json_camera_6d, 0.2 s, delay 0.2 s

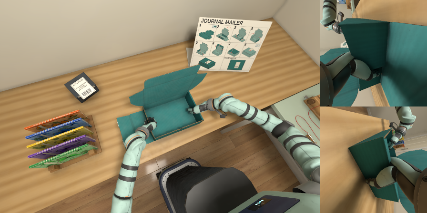R 186 15 828, -26 -4 96, -92 31 -24, 8, tips 13 28 104, 18 49 104, 4 49 105. L -68 76 777, -32 -36 87, -93 31 -22, 0, tips 12 -32 104, 18 -42 105, 4 -42 105. Base. Camera 774, 9 -37 -93
{"right": {"position": [0.186, 0.015, 0.828], "rotation": [0.285, 0.951, 0.117, -0.922, 0.306, -0.237], "gripper": 0.008, "thumb": [0.013, 0.028, 0.104], "index": [0.018, 0.049, 0.104], "middle": [0.004, 0.049, 0.105]}, "left": {"position": [-0.068, 0.076, 0.777], "rotation": [0.191, 0.881, 0.433, -0.926, 0.308, -0.217], "gripper": 0.000, "thumb": [0.012, -0.032, 0.104], "index": [0.018, -0.042, 0.105], "middle": [0.004, -0.042, 0.105]}, "base": [0.000, 0.000, 0.000]}

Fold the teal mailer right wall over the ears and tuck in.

{"right": {"position": [0.187, 0.018, 0.840], "rotation": [0.284, 0.944, 0.168, -0.912, 0.320, -0.255], "gripper": 0.000, "thumb": [0.017, 0.056, 0.091], "index": [0.017, 0.034, 0.098], "middle": [0.004, 0.040, 0.101]}, "left": {"position": [-0.069, 0.076, 0.782], "rotation": [0.183, 0.875, 0.447, -0.928, 0.304, -0.215], "gripper": 0.000, "thumb": [0.018, -0.061, 0.089], "index": [0.015, -0.022, 0.095], "middle": [0.004, -0.034, 0.101]}, "base": [0.000, 0.000, 0.000]}
